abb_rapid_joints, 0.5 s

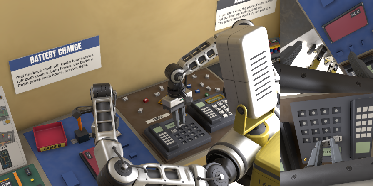R joints 129 23 -126 106 -47 68 72, 369 -80 66, -18 4 -98, 21 98 0, 19. L joints 132 56 -110 100 -65 101 -110, 410 280 187, 0 0 -100, 45 -89 0, 110. Torso joints 222. Base. Camera -405 1052 1235, 52 -61 -60, -77 -64 -1
T_ROB_R: MoveAbsJ [128.8,22.7,-126.1,105.9,-47.0,68.3,72.5], vmax, fine, tool0;
T_ROB_R: g_MoveTo 18.5;
T_ROB_L: MoveAbsJ [131.8,55.7,-109.9,100.1,-64.9,101.1,-110.5], vmax, fine, tool0;
T_ROB_L: g_MoveTo 110.0;
Set_torso [221.9];
Set_base [0.0,0.0,0.0];

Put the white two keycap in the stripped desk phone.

T_ROB_R: MoveAbsJ [129.3,22.6,-127.9,108.0,-46.8,64.2,81.2], vmax, fine, tool0;
T_ROB_R: g_MoveTo 0.0;
Set_base [-0.1,0.0,0.0];
